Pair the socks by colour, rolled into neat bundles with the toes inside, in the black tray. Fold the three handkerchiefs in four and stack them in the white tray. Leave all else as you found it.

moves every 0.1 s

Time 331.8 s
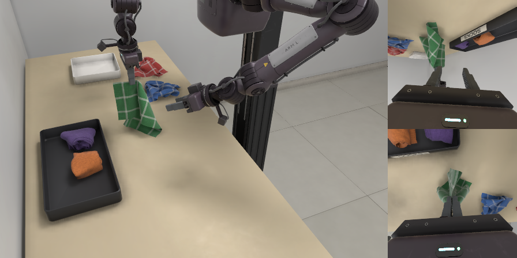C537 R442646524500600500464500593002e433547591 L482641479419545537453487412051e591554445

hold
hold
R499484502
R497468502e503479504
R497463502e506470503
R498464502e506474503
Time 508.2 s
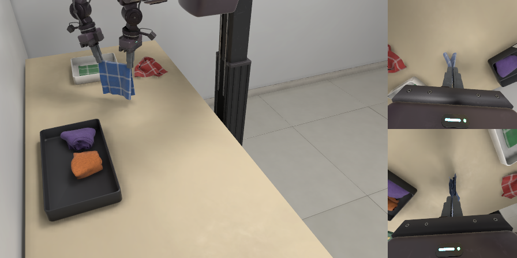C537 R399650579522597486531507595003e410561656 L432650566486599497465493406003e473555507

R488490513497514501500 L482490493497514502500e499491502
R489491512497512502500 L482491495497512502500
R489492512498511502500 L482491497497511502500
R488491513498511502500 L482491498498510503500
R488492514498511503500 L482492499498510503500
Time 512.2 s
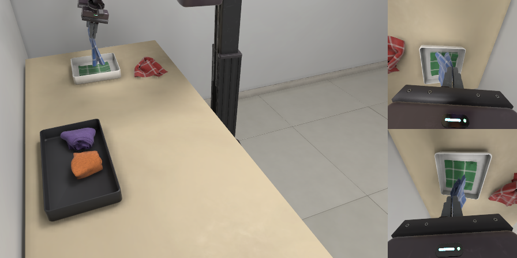C537 R370640655487593466589526538003e422562735 L383639621471596501410474466003e440547557

hold
hold
hold
hold
hold
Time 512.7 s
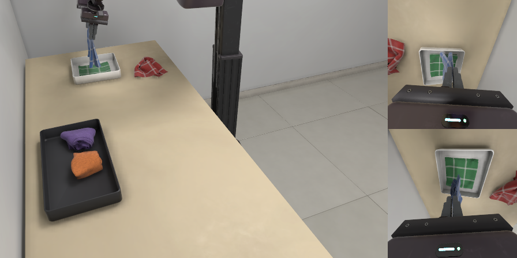C537 R371639651487594467589526538003e423562734 L383640617471596502410474465003e440547557

hold
hold
hold
hold
hold
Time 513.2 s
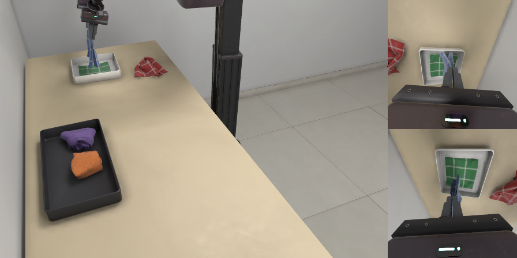C537 R371639651487594468589526539003e423562734 L383640617471596502410474465003e440547557

hold
hold
hold
hold
hold
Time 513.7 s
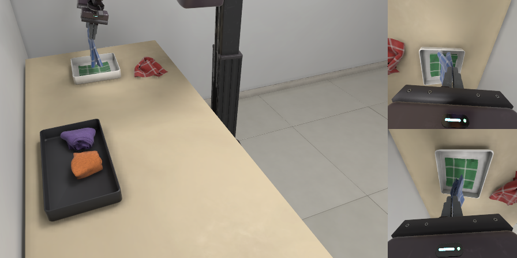C537 R371639652487594467589526538003e423562734 L383640618471596502410474465003e440547557

hold
hold
hold
hold
hold
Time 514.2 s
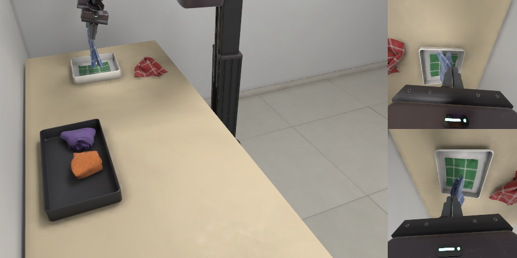C537 R371639652487594467589526538003e423562734 L383640618471596502410474465003e440547557

hold
hold
hold
hold
hold
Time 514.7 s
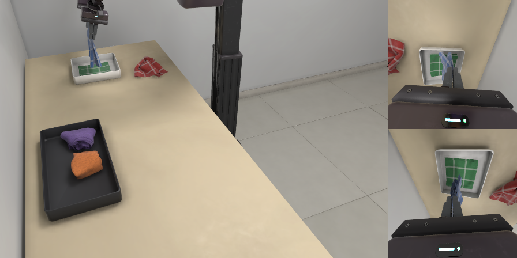C537 R371639652487594467589526538003e423562734 L383640618471596502410474465003e440547557

hold
hold
hold
hold
hold
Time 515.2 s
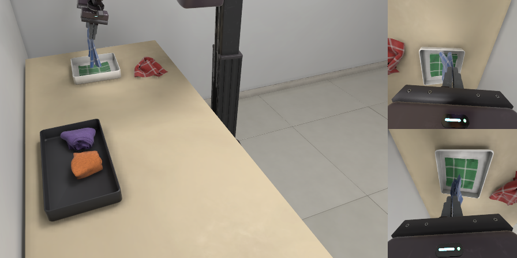C537 R371639652487594467589526538003e423562734 L383640618471596502410474465003e440547557

hold
hold
hold
hold
R486499503499500502500 L486499503499500502500
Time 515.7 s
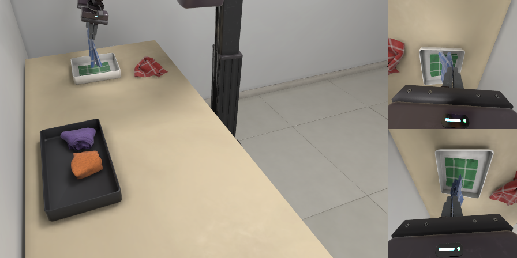C537 R371639652487594467589526538003e423562734 L383640618471596502410474465003e440547557

R471500506499500505500 L470500506498500505500
R465501507498501506500 L464501506498501506500
R467502505498501506500 L466502505499501506500
R469501502498500506500 L469502502499500506500
R472501499499500506500 L471502499498500506500
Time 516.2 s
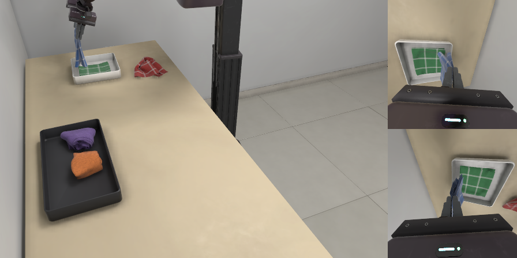C537 R353641655478591464586536537003e421564731 L365641621463593500413464467003e436550568

R474502497499501506500 L473502496498500506500e496506518
R474503495498501506500 L474503495499500506500e497507515
R473507493498500506500 L473507492498501506500e497511515
R473510490498500506500 L473511490498500506500e497515516
R477512491498501507500 L477512490498500507500
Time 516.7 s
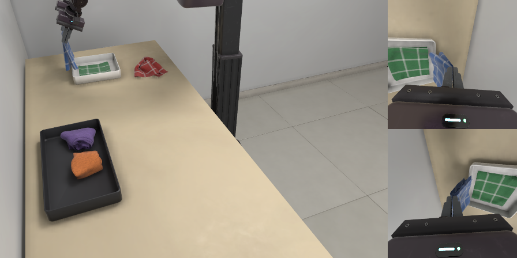C537 R339643652469587462582544536003e417567724 L350644618454589497416455469003e435555576

R483514493498501507500 L484513493498500507500
R492513496 L493512496
R500512499 L501513498
R503510500500500501500 L503511499
R504510500 L504511500
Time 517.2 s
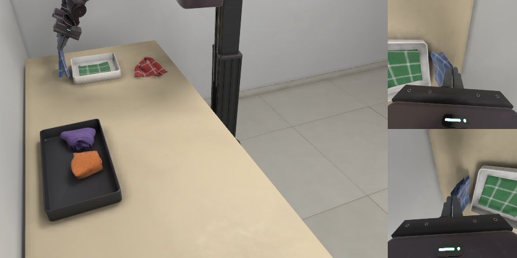C537 R332652650463584460579551534003e417572721 L344652616448585495420449470003e434561578

R506509501e500502497 L506509500
R508506502 L508507501
R512504503500500499500 L512505502
R515505504 L515504503500500499500
R516504504 L516504504
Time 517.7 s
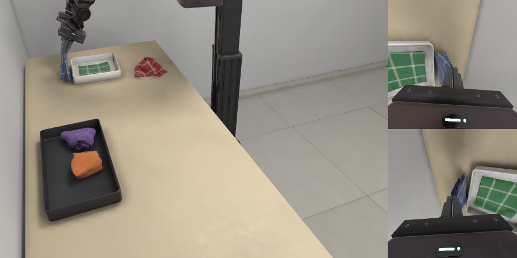C537 R336656652464584460579551534003e418572724 L348657617448585495419449470003e435562577

R516504504500500499500 L515504504
R515505504 L515505504501500499500
R514505504 L515505503
R514505504501500500500 L515505503
R515504504 L515505504
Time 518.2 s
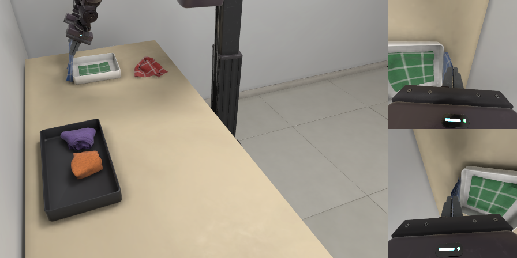C537 R344659654464585460580550535003e421573730 L356660620449586495419450469003e435563574

R515505504500500499500 L515505504500500499500
R515505504 L515505504e500502501
R514505504 L515506504e500502501
R515506504 L515506504e500503501
R515507503501500499500 L515507503500500499500e500504501
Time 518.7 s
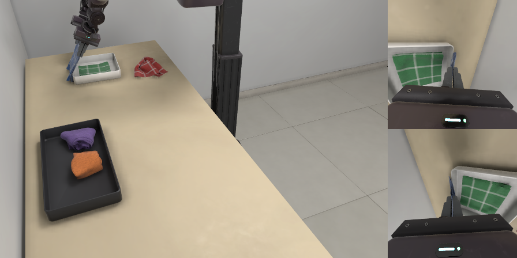C537 R352663657465585460580549535003e425574735 L363663623450586495418451469003e435563573

R514507504 L514507503e500505501
R513507504 L514508504e500506502
R514508504500500499500 L513508503e500505502
R514509504 L514508504501500499500e500504502
R513510503 L514509503
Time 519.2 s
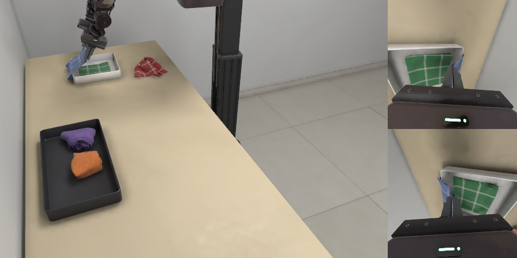C537 R358667659467586461581547535003e427576738 L369667625451587496418452469003e435565573

R512510503 L513511503500500499500
R512510504501500499500 L512512503500500499500
R512512503 L511512503
R511511502500500499500 L511511503501501499500
R508507501 L508507501
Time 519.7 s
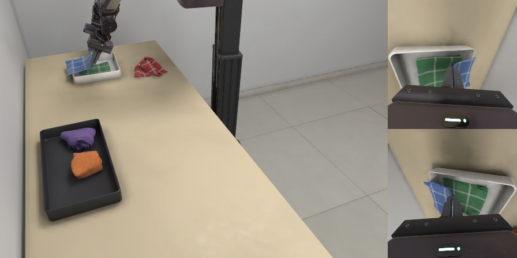C537 R364674661468587462582546535003e429578740 L376675627453588497417455469003e436569574

L503501499500500500500
R501499500
hold
hold
hold
R501498500 L501499500
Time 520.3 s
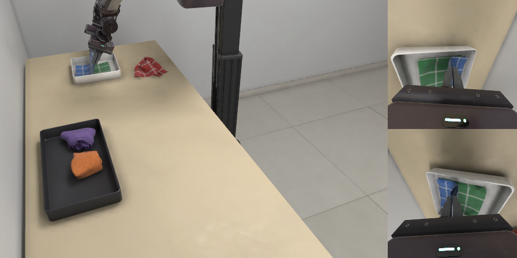C537 R365675662469587462582545535003e430578740 L377675627453588497416455469003e436570574

R501498501
hold
hold
hold
R504503501e497499497 L505503501
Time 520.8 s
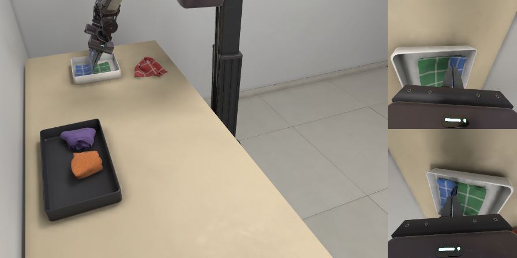C537 R365675662468587461582545535003e430578740 L377675628453588497417455469003e436570574

R507507502501500500500 L508507502
R509509502 L509509502500500499500
R510510502500500499500 L510509502
R510510503500500499500 L510509502
R510509503 L510510502501500499500
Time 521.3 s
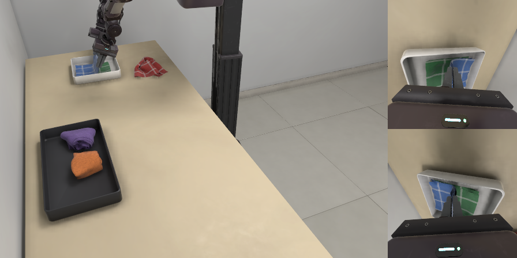C537 R369681664470587462582544536003e430579740 L381681629454589497416456469003e436573575

R511510503501500499500 L511511502
R511510503501500498500 L511511502500500498500
R511510503501500498500 L512510503500500498500
R512510503501500498500 L512509503501500498500
R512508503501500498500 L511508503501500498500e501504504
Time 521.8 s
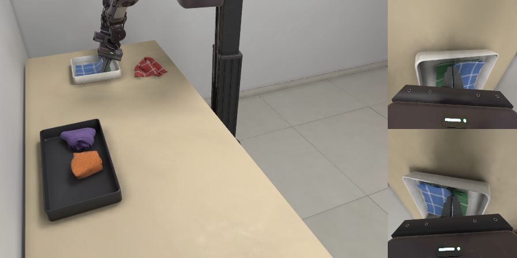C537 R375686665473589463584541536003e432581741 L386687631457590498415459468003e437577576

R510506503501500498500 L511507502501500498500e500503506
R509505502501500498500 L510506502501500498500e501504502
R509505502501500498500 L509504502501500498500e501505501
R506502501
L503500500
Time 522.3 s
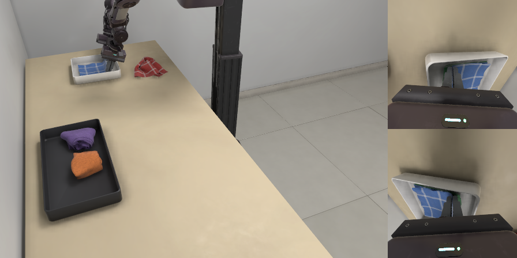C537 R379689667476590464585537537003e432582741 L390690633460592499413462467003e437579577

hold
hold
R501499499500500500510 L501499499500500500510
R501499499500500500505 L501499499500500500506
hold
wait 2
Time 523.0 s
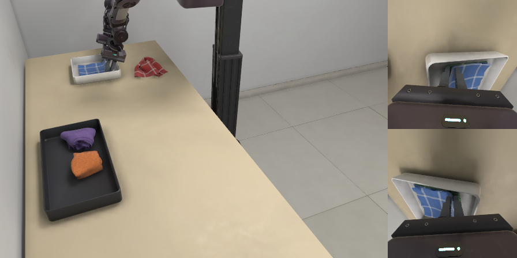C537 R379689667476590464585537537006e432582741 L391690633461592499413462467009e437579577

hold
R501499500500500500508 L501499499500500500507
hold
R501498499 L501498499
hold
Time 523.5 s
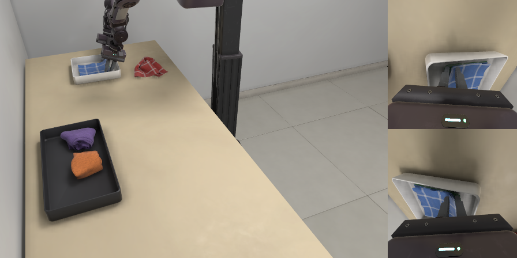C537 R379689667476590464585537537014e432582741 L391690633461592499413463468014e437578577

hold
R502498500500500499500 L502498500500500499500
R503496500501500498500 L503496500501500498500
R503494500501500498500 L503495500501500498500
R504493500501500498500 L504494500501500498503
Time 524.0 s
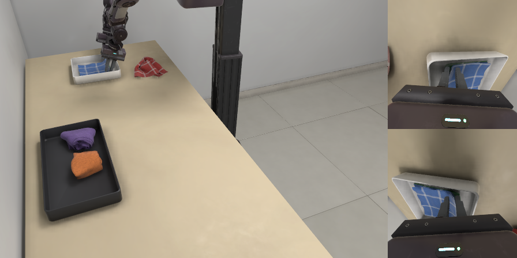C537 R379688667478591465586535537014e432581741 L391688633463593500412465467014e437578576

R505493501501500496500 L505492501502500496500
R506492501502500495500 L506491501502500495500
R506491501503500494500 L506491501502500494500
R506489500502500493500 L506489501502500493500
R505486500502500493500 L505487500502500493500
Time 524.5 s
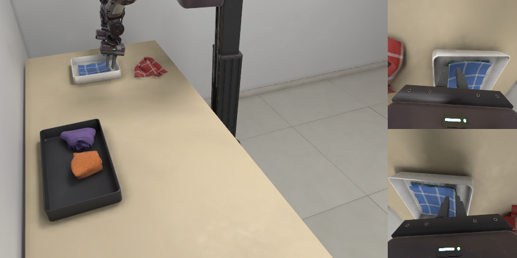C537 R382683668489594468589524538014e430579741 L394683634474596504409476466017e437575574

R504485501503500494500 L504486501503500494500
R503483500503500494500 L504484500502500494500
R503481500502500494504 L503481500502500494500
R502479500502500494500 L503480500502500494500e499488497
R502478500502500494506 L502479499502500494503e498487500
